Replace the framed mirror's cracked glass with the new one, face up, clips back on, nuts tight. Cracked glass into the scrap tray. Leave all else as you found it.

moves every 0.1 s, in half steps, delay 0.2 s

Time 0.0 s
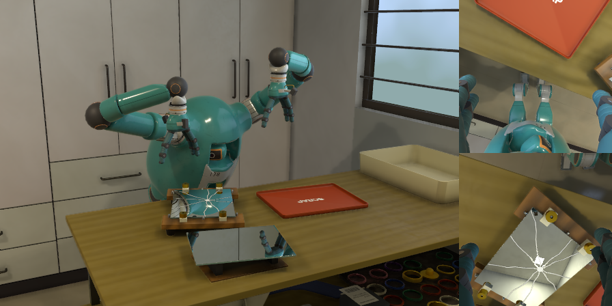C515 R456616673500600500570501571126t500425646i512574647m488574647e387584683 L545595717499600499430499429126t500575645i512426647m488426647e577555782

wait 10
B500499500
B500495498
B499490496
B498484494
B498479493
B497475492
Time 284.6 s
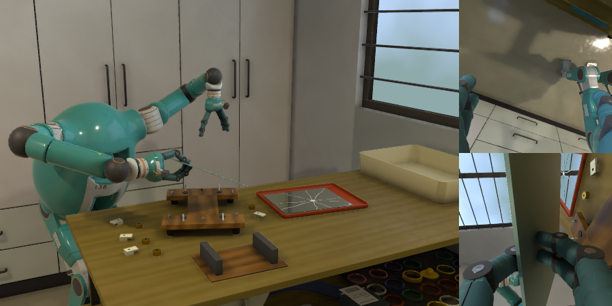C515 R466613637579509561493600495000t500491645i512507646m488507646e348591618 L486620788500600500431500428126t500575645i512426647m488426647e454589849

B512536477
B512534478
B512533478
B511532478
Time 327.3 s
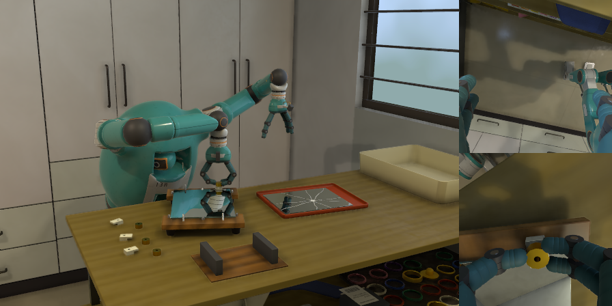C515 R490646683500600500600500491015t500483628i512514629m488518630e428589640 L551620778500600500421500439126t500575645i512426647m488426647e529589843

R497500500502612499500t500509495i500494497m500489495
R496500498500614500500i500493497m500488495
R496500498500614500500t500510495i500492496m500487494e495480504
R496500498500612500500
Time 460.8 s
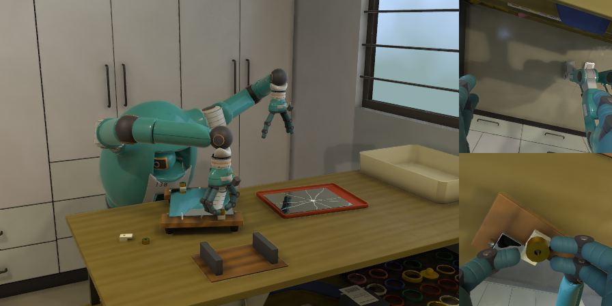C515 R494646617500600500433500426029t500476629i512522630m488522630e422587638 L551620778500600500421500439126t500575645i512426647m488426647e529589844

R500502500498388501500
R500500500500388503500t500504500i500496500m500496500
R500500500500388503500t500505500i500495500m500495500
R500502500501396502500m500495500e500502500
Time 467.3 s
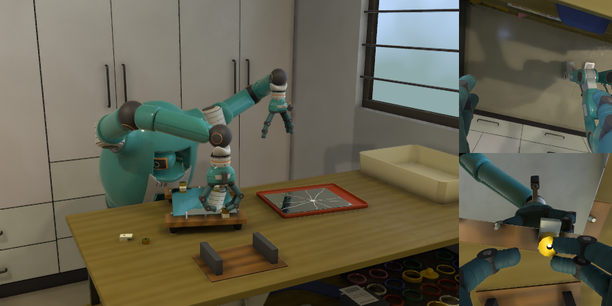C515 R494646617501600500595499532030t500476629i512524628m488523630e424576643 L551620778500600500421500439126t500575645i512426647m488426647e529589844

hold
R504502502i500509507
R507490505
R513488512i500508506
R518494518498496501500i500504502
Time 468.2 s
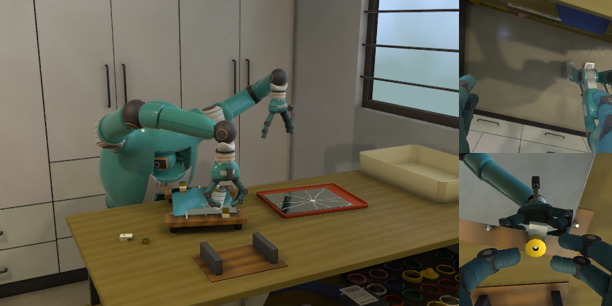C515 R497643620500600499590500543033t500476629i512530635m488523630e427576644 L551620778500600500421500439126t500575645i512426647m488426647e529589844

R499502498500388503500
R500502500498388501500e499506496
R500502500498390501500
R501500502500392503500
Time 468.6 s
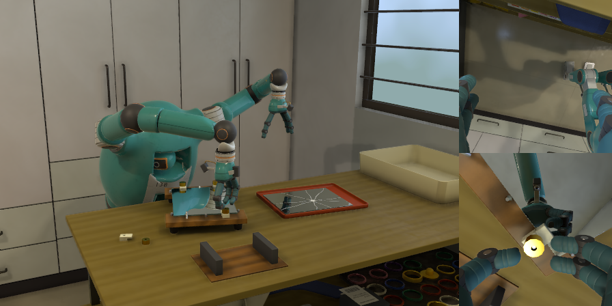C515 R497643620500600500532500595029t500476629i512523631m488523630e426579643 L551620778500600500421500439126t500575645i512426647m488426647e529589844

R500500500500424503500
R500500500500468500500
hold
R500500500500500500500
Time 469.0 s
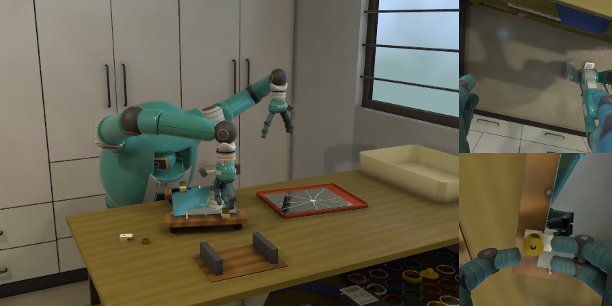C515 R497643620500600500462500592029t500476629i512523631m488523630e426581642 L551620778500600500421500439126t500575645i512426647m488426647e529589844

R500500500
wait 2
R499506498
R499514498
R499520498
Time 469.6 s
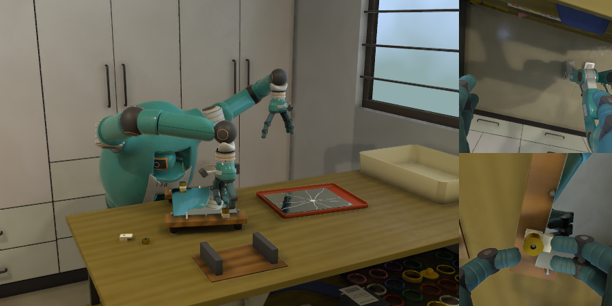C515 R497643620500600500459500591029t500476629i512523631m488523630e425581642 L551620778500600500421500439126t500575645i512426647m488426647e529589844

R500520497
R499512498
R499504498
hold
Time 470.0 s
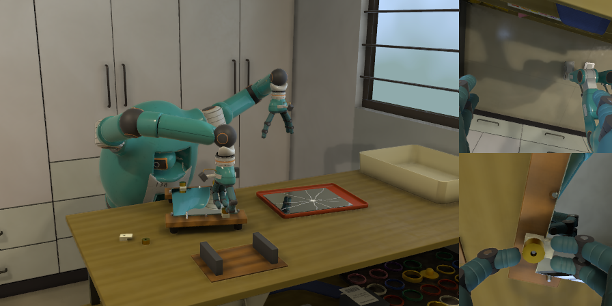C515 R497647620500600500459500591029t500476629i512523631m488523630e425582641 L551620778500600500421500439126t500575645i512426647m488426647e529589844

Rt500501500i500497499m500498500
Rt500504500i500495499m500495500
Ri500495500
Rt500504500i500495500m500495500
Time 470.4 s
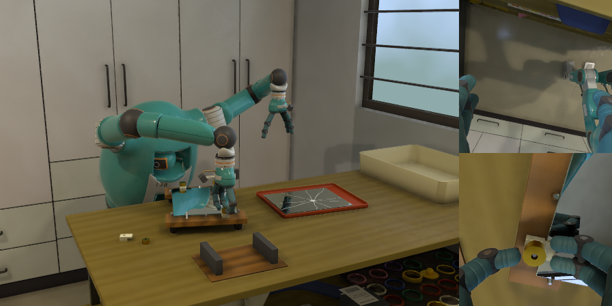C515 R497647620500600500459500591028t500477629i512522631m488522630e425582641 L551620778500600500421500439126t500575645i512426647m488426647e529589844

Rt500498500i500495500m500495500
Ri500495500m500495500
Ri500495500m500495500
Ri500495500m500498500
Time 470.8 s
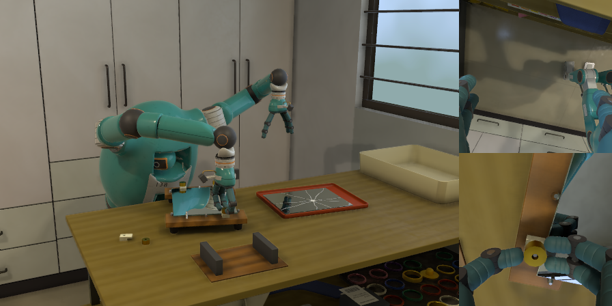C515 R497647620500600500459500591020t500479630i512516630m488516631e425582641 L551620778500600500421500439126t500575645i512426647m488426647e529589844

Rt500503499i500499499
Rt500509497i500497498m500495498
Rt500510496i500495497m500494497
Rt500510495i500493496m500492495
Rt500511494i500491495m500490494
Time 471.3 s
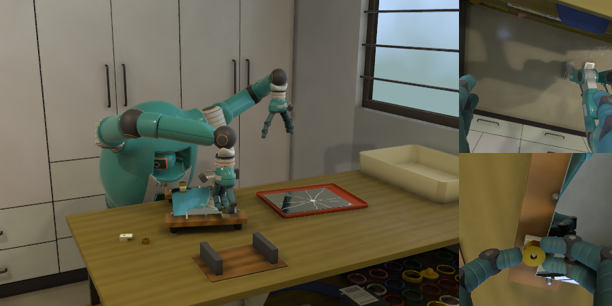C515 R497647620500600500459500591017t500479629i512513630m488514631e425582641 L551620778500600500421500439126t500575645i512426647m488426647e529589844

R498500491t500512494m500489494
R494500481t500514493i500488494m500487493
R491500471t500515493i500487493m500485492
R490502464t500515491i500484491m500482490
R490502464t500516490i500483489m500481488
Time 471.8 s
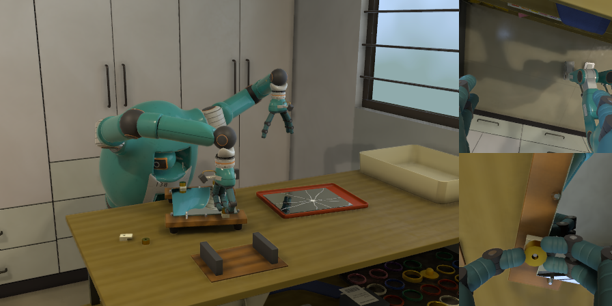C515 R497647619500600500459500591016t500482629i512514631m488515631e425583641 L551620779500600500421500439126t500575645i512426647m488426647e529589844

R493502477
R495502485i500483490
hold
hold
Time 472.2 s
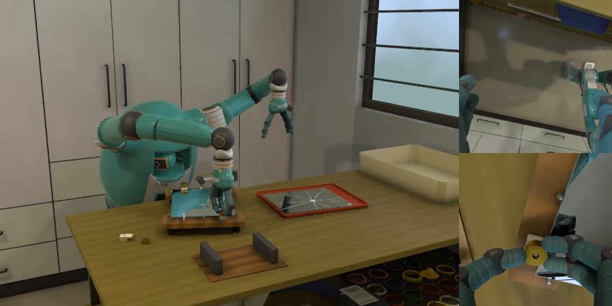C515 R495647614500600501459499591015t500482629i512514631m488515632e426584641 L551620778500600500421500439126t500575645i512426647m488426647e529589844

hold
hold
hold
hold
R500502497500522500500
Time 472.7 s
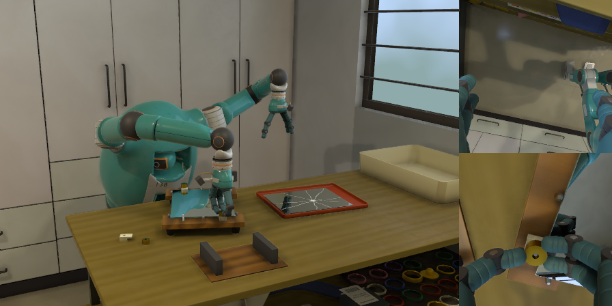C515 R495647614500600500460500592015t500482629i512514631m488515632e425584641 L551620778500600500421500439126t500575645i512426647m488426647e529589843

R500502497499548498500
R500502497499558498500
R502502499499554498500
R503502497499536498500
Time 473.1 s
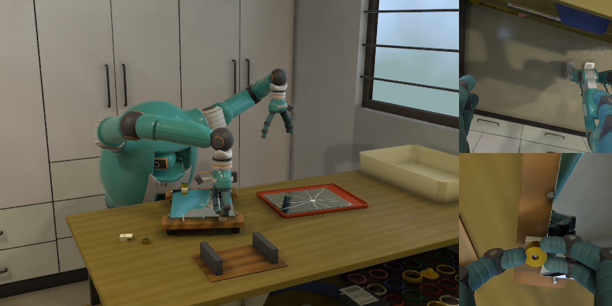C515 R495647613500600500481500598015t500482629i512512631m488516632e426584641 L551620778500600500421500439126t500575645i512426647m488426647e529589843

Ri500488492m500479488
hold
hold
hold
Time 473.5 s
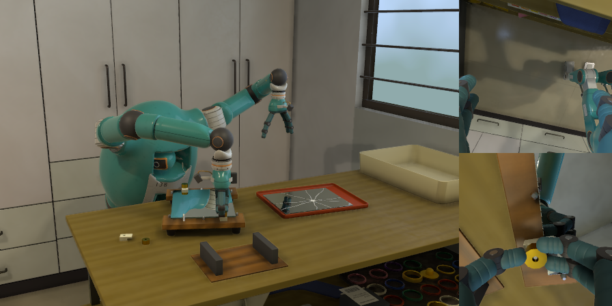C515 R495647613500600500500500600013t500482629i512509630m488516632e425584641 L551620778500600500421500439126t500575645i512426647m488426647e529589844

R503502500500526500500
R503502500500546500500
R503502500499534498500t500515491i500492495m500479487
Ri500500501
R502502499498504501500i500502503
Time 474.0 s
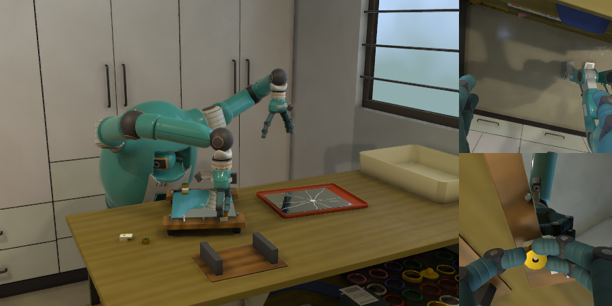C515 R495647613500600501516499599011t500482629i512503626m488516632e426583641 L551620778500600500421500439126t500575645i512426647m488426647e529589844

Rt500514491i500503504
Ri500504505
Rt500510494i500503503m500484490
Rt500504498i500501501m500494497
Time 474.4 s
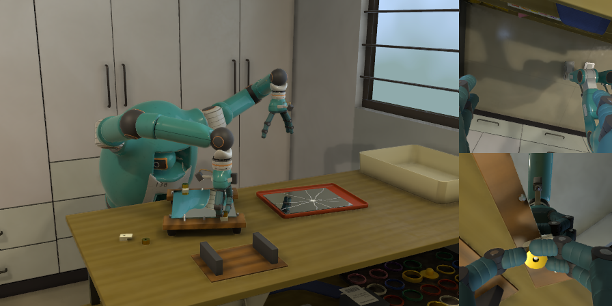C515 R495647613500600500522500598010t500483630i512503625m488517632e426583641 L551620778500600500421500439126t500575645i512426647m488426647e529589844

Rt500499500i500501500m500501500
Rt500498500i500502500m500502500
Rt500496500i500504500m500503500
Rt500495500i500505501m500504500
Rt500493500i500516504m500507499
Rt500497500i500521505m500504499
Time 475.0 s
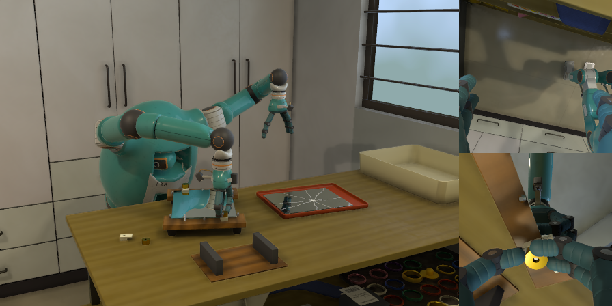C515 R495647613500600499522501598014t500480630i512504624m488519632e426583641 L551620778500600500421500439126t500575645i512426647m488426647e529589844

Ri500518505m500501499
Ri500508503
Ri500501501
hold
